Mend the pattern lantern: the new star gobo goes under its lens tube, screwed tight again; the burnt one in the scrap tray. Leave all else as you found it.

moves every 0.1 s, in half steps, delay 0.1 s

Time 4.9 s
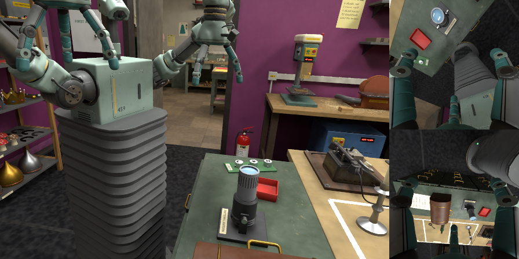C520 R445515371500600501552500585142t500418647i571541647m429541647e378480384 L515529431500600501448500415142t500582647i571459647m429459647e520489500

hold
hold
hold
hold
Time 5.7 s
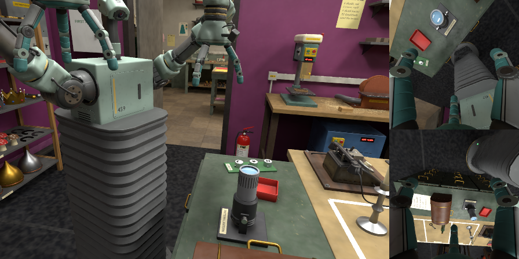C520 R444515371500600500553500585142t500418647i571541647m429541647e379480383 L514529431500600500448500415142t500582647i571459647m429459647e520489499

R497496507t500502500i499499500m501499500 L500500511500496500500t500498500i498501500m502501500
Rt500510500i492495500m508495500 L506506511500488500500t500490500i491505500m509505500
Rt500512500i490494500m510494500 L520520516500470500500t500488500i490506500m510506500
Rt500511500i491495500m509495500 L534532524500450500500t500489500i490506500m510506500
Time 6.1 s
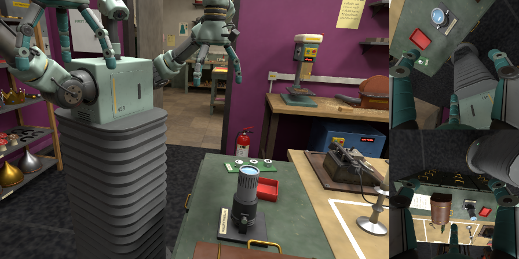C520 R444515371500600500552500585131t500427647i564537647m436537647e379480383 L515530432500600500452500412130t500573647i563463647m437463647e521490500

Rt500507499i491495499m509495499 L550548538500424500500t500493500i491505500m509505500
Rt500506500i491495500m509495500 L564560550500404500500t500494500i490506500m510506500
Rt500505500i491495500m509495500 L572568559500390500500t500495500i490506500m510506500
Rt500506500i490494500m510494500 L573572560501386498500t500494500i490505500m510505500
